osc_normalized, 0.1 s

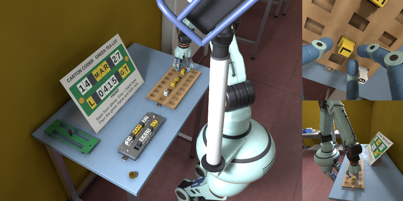R 399 -230 45, 0 1 -100, 98 21 0, 31, tips 0 -40 147, 14 8 147, -13 8 147. Base. Camera -329 809 1049, 48 -52 -71, -74 -68 0

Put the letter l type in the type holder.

[-0.002, 0.002, -0.012, 0.000, 0.000, 0.000, 0.56, 0.000, 0.000, 0.000, 0.000, 0.000, 0.000, 0.000, 0.000, 0.000, 0.000, 0.000, 0.000]
